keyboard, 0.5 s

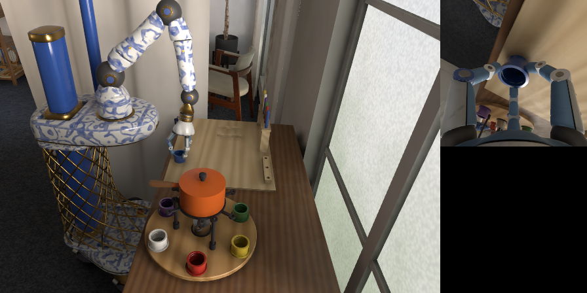R -135 793 1165, -15 96 -23, 99 14 -7, 50, tips 0 -33 146, 28 16 146, -29 17 146. Base. Camera 840, 3 54 84, 100 -5 0

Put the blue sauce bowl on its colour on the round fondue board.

> d21 r27 s45 q5 x15 thumb 0 -1 0
